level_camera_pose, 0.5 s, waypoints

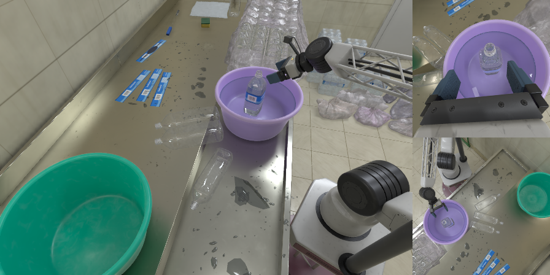R 276 569 834, -67 63 40, 51 0 86, 94. Camera 814, -1 76 65, 100 1 0
R569642458433563540551500586094

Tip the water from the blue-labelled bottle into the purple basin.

R571651465433562541552500586094
